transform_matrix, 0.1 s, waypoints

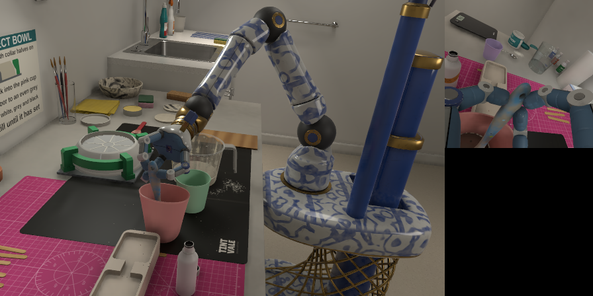R 459 405 175, 25 93 -26, 97 -26 1, 15, tips 0 -20 130, 10 8 130, -11 8 130. Base. Camera 294 1059 549, 3 -91 -41, -99 -8 10
matrix: 0.057 0.967 0.249 0.459 0.259 -0.255 0.932 0.405 0.964 0.011 -0.265 0.175; gripper: 0.015; thumb: 0.000 -0.020 0.130; index: 0.010 0.008 0.130; middle: -0.011 0.008 0.130
base: 0.000 0.000 0.000

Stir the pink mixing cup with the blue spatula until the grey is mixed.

matrix: 0.099 0.964 0.248 0.460 0.162 -0.262 0.951 0.404 0.982 -0.054 -0.182 0.177; gripper: 0.001; thumb: 0.000 -0.008 0.125; index: 0.007 -0.005 0.124; middle: -0.008 -0.004 0.123
